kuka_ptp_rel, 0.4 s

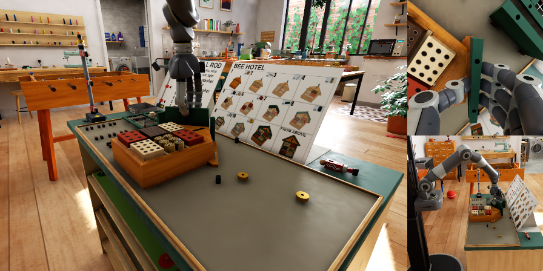R joints 1 48 27 91 -42 50 -6, 655 201 129, 8 4 -100, 86 51 9, 9, tips 0 -18 175, 30 15 178, 0 15 178, -30 15 178. Torso joints 767. Camera 186 -328 309, 67 65 -36, 69 -72 0

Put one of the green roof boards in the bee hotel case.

PTP_REL {A1 0.43, A2 -0.45, A3 -0.01, A4 1.08, A5 0.11, A6 -0.71, A7 0.21}
GRIP(0.0)
